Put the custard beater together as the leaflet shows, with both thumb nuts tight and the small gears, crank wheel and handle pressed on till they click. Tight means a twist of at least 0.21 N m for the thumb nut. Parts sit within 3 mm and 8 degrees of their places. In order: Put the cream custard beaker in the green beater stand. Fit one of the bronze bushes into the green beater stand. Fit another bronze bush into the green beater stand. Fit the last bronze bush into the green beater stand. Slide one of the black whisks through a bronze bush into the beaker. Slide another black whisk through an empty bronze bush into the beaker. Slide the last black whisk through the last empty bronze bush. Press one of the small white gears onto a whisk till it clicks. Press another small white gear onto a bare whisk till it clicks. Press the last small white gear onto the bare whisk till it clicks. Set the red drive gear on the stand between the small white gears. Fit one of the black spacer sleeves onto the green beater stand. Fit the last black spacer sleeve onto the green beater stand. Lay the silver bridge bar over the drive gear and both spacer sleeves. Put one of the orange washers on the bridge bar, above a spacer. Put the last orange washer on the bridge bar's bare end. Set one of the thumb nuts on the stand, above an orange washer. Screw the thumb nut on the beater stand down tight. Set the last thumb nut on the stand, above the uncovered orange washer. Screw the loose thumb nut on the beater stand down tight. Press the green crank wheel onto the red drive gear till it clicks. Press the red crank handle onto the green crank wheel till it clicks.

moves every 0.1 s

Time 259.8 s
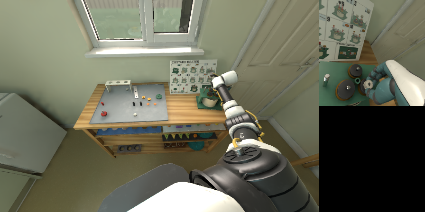C549 R610636408499600504564498576010t515532624i524560626m506555625r490543556l478542551e579595307 E475548

hold
R499502499
R499500499
R499499498
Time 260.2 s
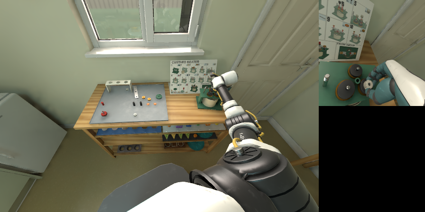C549 R610636408499600504564498576010t515532624i524560626m506555625r490543556l478542551e579595307 E475548

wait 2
Rt502513496i498490497m500497499
Rt501504499i499497499m500499500
Rt500499500i500501500m500501500
Rt500497500i500503500m500503500
Rt500495500i500505500m500505500
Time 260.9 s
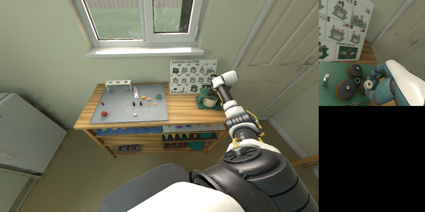C549 R610636408499600504564498576015t515530624i525563626m506557625r490543556l478542551e579595307 E475548

Rt500493500i499508499m500511500r500498504l500498504
Rt500496500r500499504l500499503
R499498499t501500500m500506500r500498507l501498506
R499496499i500499500l501499503
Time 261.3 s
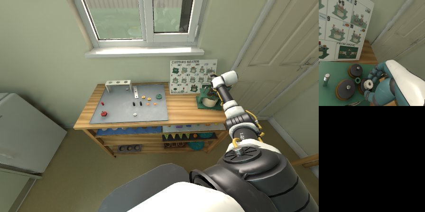C549 R610636407499600503564498576028t515526624i524570625m506567625r490541562l478540556e579595307 E475548

R499488498t500502500r500500504l500500502
R497479497501499500500r500500502l500500502
R486477493501495500500i500499500r500500502l501499502
R475482490500490500500i500499500l501499503
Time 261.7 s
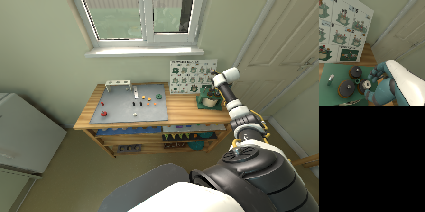C549 R606630406499600504561497579025t515527624i524567625m506567625r490540565l479539558e583594304 E475548

R480490491500492500500r500500501
R491495495r500500501
hold
hold
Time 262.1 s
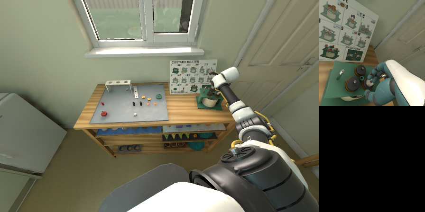C549 R603628405499600504557497582025t515527624i524567625m506567625r490540566l479539560e586593301 E475548

R499498500
hold
hold
R478501491500493500500t500497500i500503500m500502500
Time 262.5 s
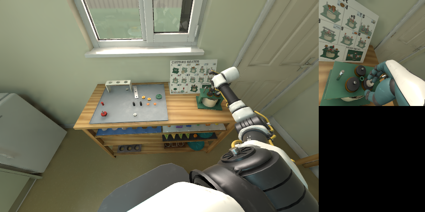C549 R602628405499600504556497583025t515527624i524567625m506567625r490540566l479539560e586593301 E475548

R456505483500486500500
R445507479500482500500i500502500
R445507479500482500500
R444507481499481500500
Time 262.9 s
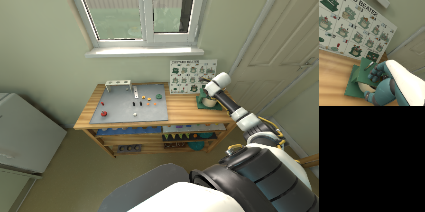C549 R580632397499600504534497594030t515524624i524569625m506569625r490540566l479539560e592594294 E475548

R444508483499481500500
R444508485500482500500
R443508486500482500500
R443507487499482500500
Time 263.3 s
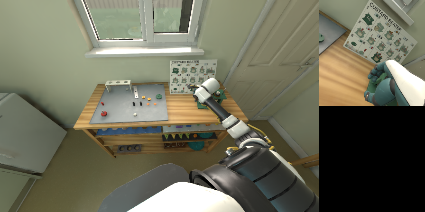C549 R557635391498600503508497600030t515524624i524569625m506569625r490540566l479539560e586603290 E475548

R443507487499482500500
R444507488500482500500
R444507488500482500500
R444507489500482500500
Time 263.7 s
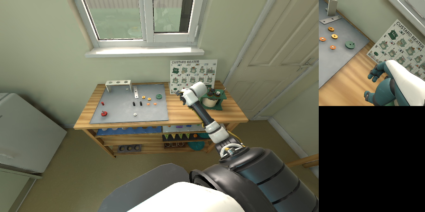C549 R538639386498600502486497599030t515524624i524569625m506569625r490540566l479539560e570616290 E475548

R443507489500482500500
R443508489499482500500
R444508490499482499500
R443507491500482500500
